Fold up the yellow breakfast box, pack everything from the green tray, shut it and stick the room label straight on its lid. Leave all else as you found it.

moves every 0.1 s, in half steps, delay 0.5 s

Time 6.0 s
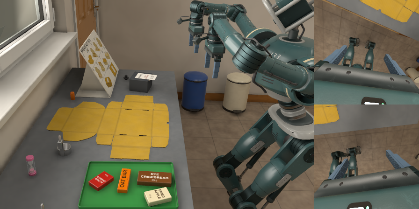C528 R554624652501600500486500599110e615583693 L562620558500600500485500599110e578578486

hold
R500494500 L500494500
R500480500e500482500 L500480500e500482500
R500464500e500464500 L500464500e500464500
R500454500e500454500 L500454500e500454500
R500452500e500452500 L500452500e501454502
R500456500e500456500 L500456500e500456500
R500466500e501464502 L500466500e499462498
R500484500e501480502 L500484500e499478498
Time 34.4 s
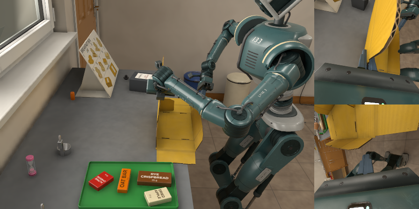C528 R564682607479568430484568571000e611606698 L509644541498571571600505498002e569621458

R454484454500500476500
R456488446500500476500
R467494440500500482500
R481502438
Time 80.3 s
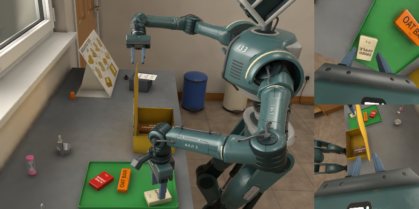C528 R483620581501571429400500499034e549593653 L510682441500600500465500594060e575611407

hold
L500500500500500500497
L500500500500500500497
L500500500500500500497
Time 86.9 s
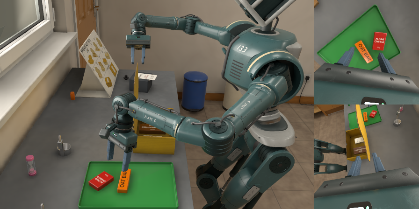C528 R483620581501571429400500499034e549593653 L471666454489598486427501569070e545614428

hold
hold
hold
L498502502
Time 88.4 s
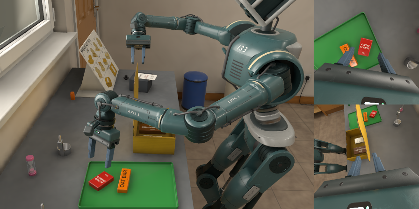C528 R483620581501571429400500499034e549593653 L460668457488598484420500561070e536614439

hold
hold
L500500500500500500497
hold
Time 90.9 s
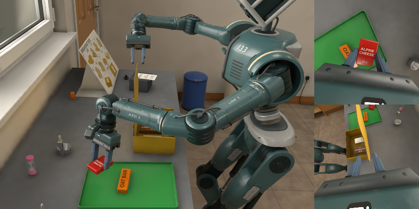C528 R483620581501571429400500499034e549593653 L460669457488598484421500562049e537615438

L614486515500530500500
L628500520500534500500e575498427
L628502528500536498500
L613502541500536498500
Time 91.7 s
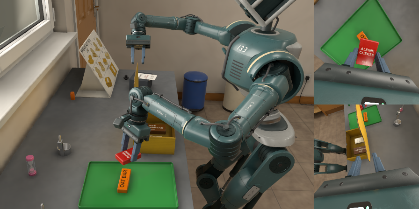C528 R483620581501571429400500499034e549593653 L487662461483598487440500580049e552614421

L502500624500522498500e423520579
L494500632502522498500
L492500632502520500500
L492500632500520500500
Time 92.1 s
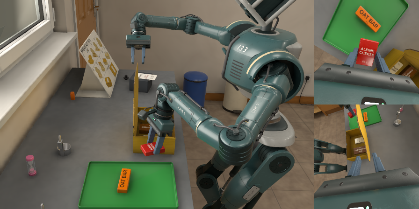C528 R483620581501571429400500499034e549593653 L505662476480598492460500592049e558615417

L492498632500522500500
L492498634502522500500e455498613
L492500630502520500500e465494612
L493518606502516502500e479500592
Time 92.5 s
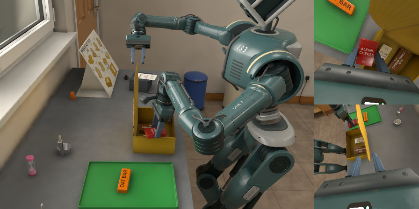C528 R483620581501571429400500499034e549593653 L506662503480598495476500597049e543619433

L495542574500512502500
L498568538500508500500
L500584514
L500574500502500500500
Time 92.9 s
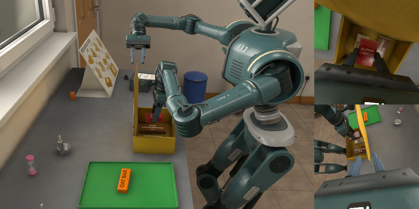C528 R483620581501571429400500499034e549593653 L504662532480598498492500600049e531621457

L500550498502500502512
L500524498
L500508500
hold
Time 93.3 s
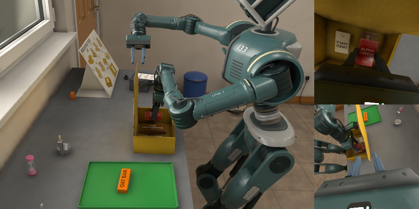C528 R483620581501571429400500499034e549593653 L503670545480598499499501600049e529624472

hold
hold
hold
hold
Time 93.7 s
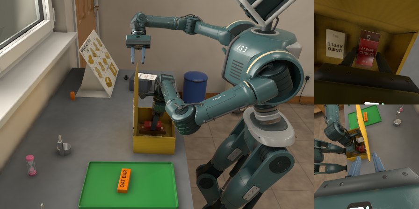C528 R483620581501571429400500499034e549593653 L503682545479598500500500600058e531629472

L500500498
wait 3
L500444500
L500396492500502498500e480456492
L503408456498514498500e485452456
L503448414496530498497
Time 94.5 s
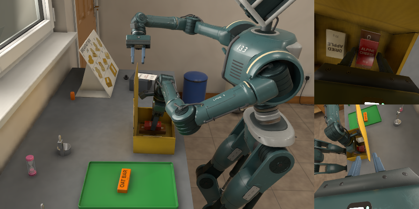C528 R483620581501571429400500499034e549593653 L503682545479598500500500600061e531629472

L503480380496542496500
L504496362494548494500
L506502354494550494500
L506504352494550494496
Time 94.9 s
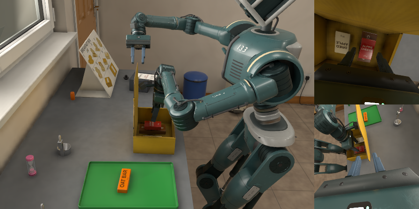C528 R483620581501571429400500499034e549593653 L503668544480598501502500600061e529625471

L502504356494550494500e573462387
L494504362494552494500
L476502374492558494500
L457504389492566494500
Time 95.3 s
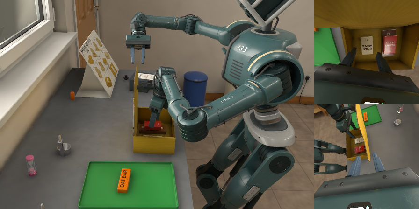C528 R483620581501571429400500499034e549593653 L504664521482598503528502596058e533619448

L435504409492574494500
L421504419490580494500
L411504427490584492500
L415504433490578492500
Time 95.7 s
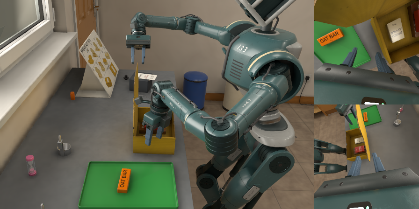C528 R483620581501571429400500499034e549593653 L504665490488599505562504578054e549612423

L446502461494548496500
L480502488498518500500
hold
hold
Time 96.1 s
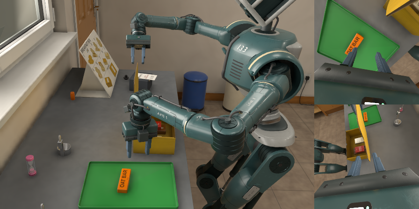C528 R483620581501571429400500499034e549593653 L489666466497600503596502528054e552608419

hold
hold
hold
L500500502
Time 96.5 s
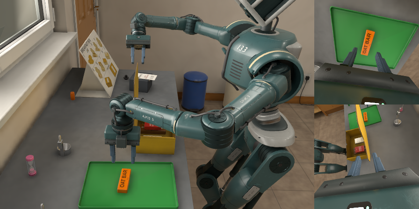C528 R483620581501571429400500499034e549593653 L480666459501600501600500498054e546608424

hold
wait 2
L504536498500502500500
L506568496500504500497
L506574496
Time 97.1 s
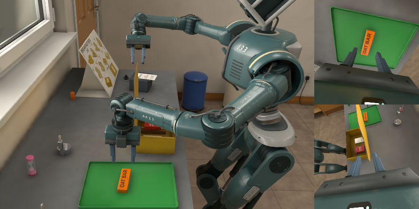C528 R483620581501571429400500499034e549593653 L480666459500600500600500499054e546608424

L504562498e500518506
L502558500500500500497
L500552500
L500530500500500500497
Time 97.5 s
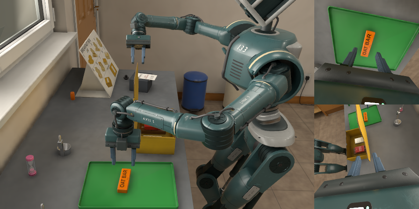C528 R483620581501571429400500499034e549593653 L480671459500600500600500497054e546609424

hold
hold
L500500498498500500497
hold
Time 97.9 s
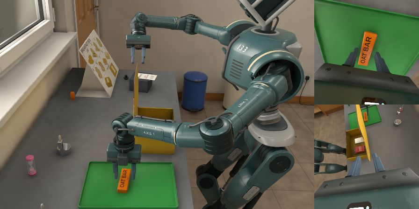C528 R483620581501571429400500499034e549593653 L481685459501600500600499497048e547614426

L500500500500500500497
hold
L500500500500500500497
hold
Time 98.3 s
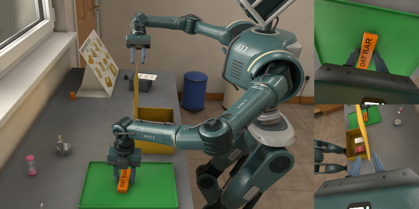C528 R483620581501571429400500499034e549593653 L481687459500600500600500497042e546616427

L500500500500500500497
hold
L500500500500500500497
hold
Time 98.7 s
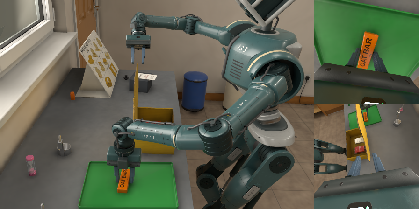C528 R483620581501571429400500499034e549593653 L481687459500600500600500497036e546616427

L500494500
L500466500
L500434500
L500420502
L500424500
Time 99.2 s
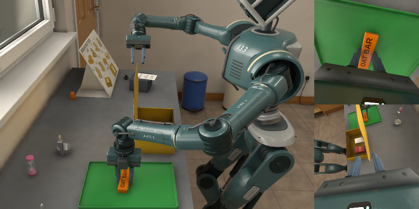C528 R483620581501571429400500499034e549593653 L481688459500600500600500496033e546616427

L500454500
L500484500
hold
hold
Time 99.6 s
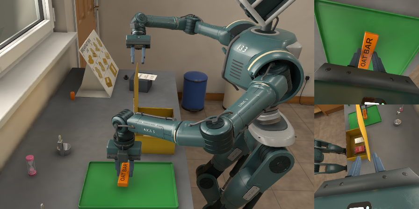C528 R483620581501571429400500499034e549593653 L481680459500600500600500496033e547613425

hold
L512472510500488500500
L530446524500474500500e510476484
L553456543500452500500
L573486561500432500500
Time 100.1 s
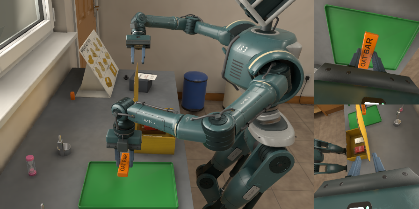C528 R483620581501571429400500499034e549593653 L481670459500600500600500497033e547609424

L577500569500422500500
L571500577500420498500
L555500589500422498500
L539500600500426498500
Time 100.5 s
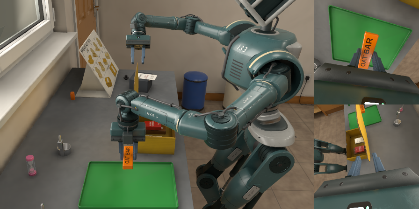C528 R483620581501571429400500499034e549593653 L485663462500600500599500511033e548607422

L521500612502428498500e445516563
L506500622502428500500
L496500628500428500500
L494506624500430500500
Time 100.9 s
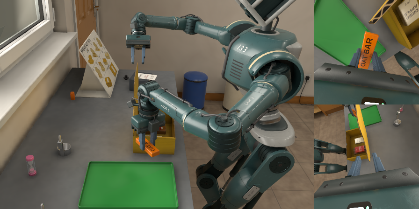C528 R483620581501571429400500499034e549593653 L501662478500600499578500563033e550608421

L495526596500446500500
L497550560502466500500
L498572528502482500500
L500582508
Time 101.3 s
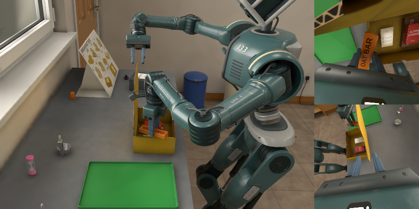C528 R483620581501571429400500499034e549593653 L504662503500600500534500594033e539612434

L500566500
L500544500500502500512e506512500
L500520500
hold
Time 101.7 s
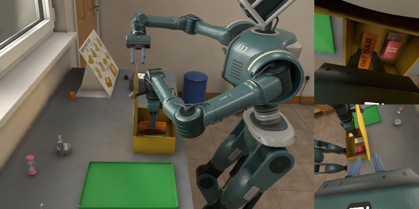C528 R483620581501571429400500499034e549593653 L503670522500600500500500600033e531618451

hold
hold
hold
hold
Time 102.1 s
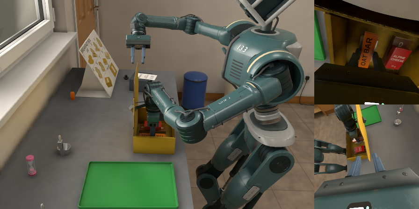C528 R483620581501571429400500499034e549593653 L503682522501600499499501600042e533624453

hold
L500500498
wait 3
L500444500
L500392498502502502500
L496390488508514510500
